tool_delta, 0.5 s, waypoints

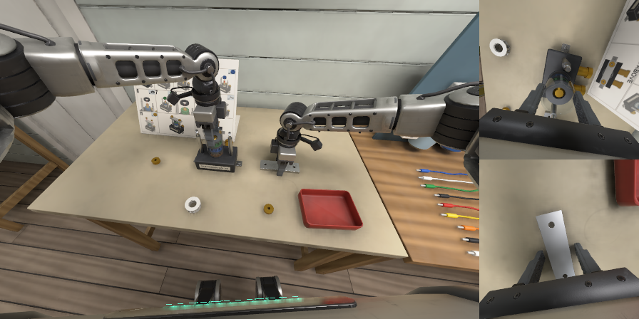R 145 461 357, 0 100 0, -11 0 -99, 58. L -83 340 383, 0 100 0, 12 0 99, 57. Base. Head -3 50. Camera 474, 0 77 64, 100 0 0

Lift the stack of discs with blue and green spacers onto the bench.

R500500475500500500500 L500500410500500500490 B499500500
